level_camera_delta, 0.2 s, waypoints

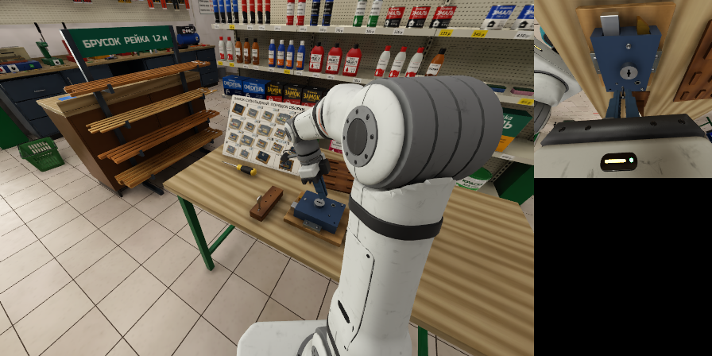R 179 438 450, 39 88 -26, 48 4 88, 8. Base. Camera 563, 0 64 77, 100 0 0

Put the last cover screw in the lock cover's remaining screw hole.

R512499473490502477492
